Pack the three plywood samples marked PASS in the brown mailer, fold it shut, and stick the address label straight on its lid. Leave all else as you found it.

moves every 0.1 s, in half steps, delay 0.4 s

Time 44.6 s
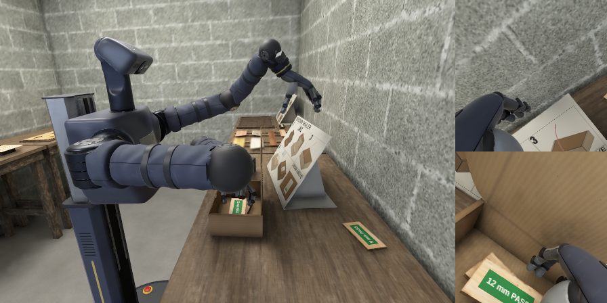C518 R502603432500600500599500489069t515505625i524589626m506589626r490540564l478539558e497544357 L559533460500600500400500503096t515512623i521394624m504394625r487393622l472396602e499528519

R484420438499496501500e444436426
R482420433500496500500e437458419
R484420432500496500500
R487422432
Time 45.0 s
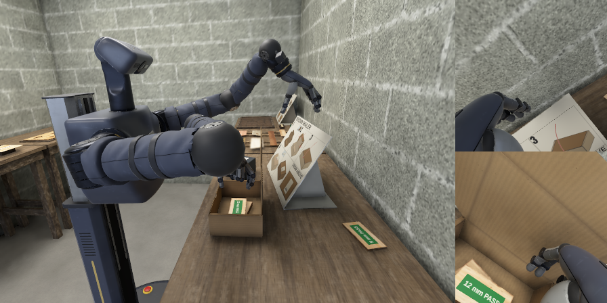C518 R500585426501600501600500490069t515505625i524589626m506589626r490540566l479540559e493531350 L559533461500600500400500503096t515512623i521394624m504394625r487393622l472396602e499528519

R489426435499496501500
R496436442499496501500
R503444449500496500500
R515456455500496500500
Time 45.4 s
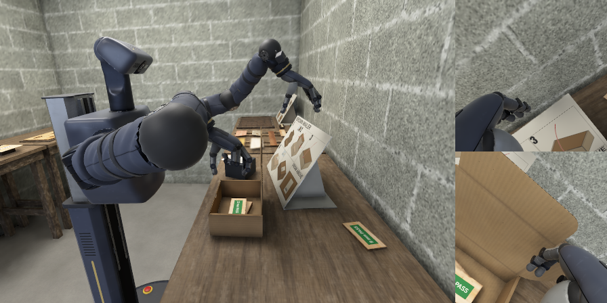C518 R496567412501600501600499493069t515505625i524589626m506589626r490540566l479540559e479521332 L559533460500600500400500503096t515512623i521394624m504394625r487393622l472396602e499528519

R523466461499496501500
R531478466499496501500
R540488472500496500500
R550500479
